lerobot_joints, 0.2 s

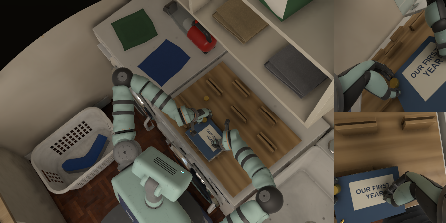R joints 120 37 -99 100 -78 66 -63, 424 91 911, -41 67 -62, 32 -53 -79, 0, tips 13 33 103, 18 41 105, 4 36 103. L joints 112 82 -99 138 78 -76 109, 462 209 913, -1 0 -100, -100 5 1, 29, tips 13 -18 104, 20 -60 105, 5 -60 105. Torso joints 168. Base. Camera 144 -268 2485, 13 36 -92, 78 -61 -13
{"right_j1.pos": 120.0, "right_j2.pos": 36.7, "right_j3.pos": -98.8, "right_j4.pos": 99.8, "right_j5.pos": -78.1, "right_j6.pos": 66.1, "right_j7.pos": -63.4, "right_grip.pos": 0, "right_thumb_x.pos": 13.2, "right_thumb_y.pos": 32.5, "right_thumb_z.pos": 103.3, "right_index_x.pos": 18.0, "right_index_y.pos": 40.6, "right_index_z.pos": 105.0, "right_middle_x.pos": 3.9, "right_middle_y.pos": 36.2, "right_middle_z.pos": 102.8, "left_j1.pos": 111.7, "left_j2.pos": 82.1, "left_j3.pos": -99.4, "left_j4.pos": 137.8, "left_j5.pos": 78.1, "left_j6.pos": -75.7, "left_j7.pos": 109.3, "left_grip.pos": 36, "left_thumb_x.pos": 13.3, "left_thumb_y.pos": -18.5, "left_thumb_z.pos": 104.4, "left_index_x.pos": 20.2, "left_index_y.pos": -59.9, "left_index_z.pos": 105.0, "left_middle_x.pos": 5.1, "left_middle_y.pos": -60.4, "left_middle_z.pos": 105.3, "t1.pos": 167.7, "forward.pos": 0.0, "left.pos": 0.0, "turn_left.pos": 0.0}

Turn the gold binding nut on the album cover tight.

{"right_j1.pos": 119.7, "right_j2.pos": 36.8, "right_j3.pos": -98.7, "right_j4.pos": 100.0, "right_j5.pos": -78.1, "right_j6.pos": 65.7, "right_j7.pos": -63.3, "right_grip.pos": 0, "right_thumb_x.pos": 13.2, "right_thumb_y.pos": 35.9, "right_thumb_z.pos": 102.0, "right_index_x.pos": 17.0, "right_index_y.pos": 38.8, "right_index_z.pos": 104.3, "right_middle_x.pos": 2.8, "right_middle_y.pos": 41.0, "right_middle_z.pos": 104.6, "left_j1.pos": 119.1, "left_j2.pos": 71.0, "left_j3.pos": -104.9, "left_j4.pos": 135.5, "left_j5.pos": 92.4, "left_j6.pos": -97.3, "left_j7.pos": 147.5, "left_grip.pos": 33, "left_thumb_x.pos": 12.3, "left_thumb_y.pos": -20.5, "left_thumb_z.pos": 104.4, "left_index_x.pos": 20.2, "left_index_y.pos": -58.9, "left_index_z.pos": 105.0, "left_middle_x.pos": 5.1, "left_middle_y.pos": -58.4, "left_middle_z.pos": 105.3, "t1.pos": 167.0, "forward.pos": 0.0, "left.pos": 0.0, "turn_left.pos": 0.0}
